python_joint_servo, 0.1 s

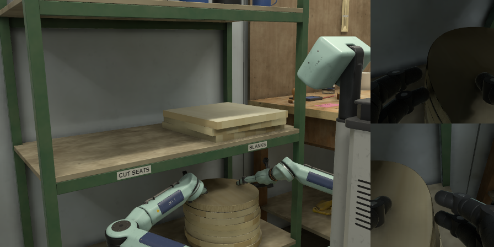R joints 72 81 100 117 -161 80 129, 729 -418 534, 87 -10 -48, -20 -97 -15, 59, tips 0 -68 177, 15 12 175, -15 14 175. L joints 26 82 81 102 -155 68 138, 777 -70 534, 76 -43 -48, -41 -90 15, 68, tips 0 72 175, 15 -23 178, -15 -15 175. Torso joints 10. Camera -539 780 1162, 82 -54 -19, -55 -84 -3
right.servo_j([1.262, 1.414, 1.742, 2.050, -2.818, 1.401, 2.244])
right.gripper.move(0.059)
right.move_thumb(0.000, -0.068, 0.177)
right.move_index(0.015, 0.012, 0.175)
right.move_middle(-0.015, 0.014, 0.175)
left.servo_j([0.462, 1.432, 1.411, 1.784, -2.714, 1.180, 2.403])
left.gripper.move(0.068)
left.move_thumb(0.000, 0.072, 0.175)
left.move_index(0.015, -0.023, 0.178)
left.move_middle(-0.015, -0.015, 0.175)
torso.move(0.010)

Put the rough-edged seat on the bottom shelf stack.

right.servo_j([1.261, 1.353, 1.729, 2.043, -2.817, 1.413, 2.314])
right.gripper.move(0.058)
right.move_thumb(0.000, -0.069, 0.177)
right.move_middle(-0.015, 0.012, 0.174)
left.servo_j([0.477, 1.409, 1.431, 1.781, -2.672, 1.172, 2.378])
left.gripper.move(0.063)
left.move_thumb(0.000, 0.069, 0.176)
left.move_index(0.015, -0.022, 0.178)
left.move_middle(-0.015, -0.012, 0.173)
torso.move(0.012)
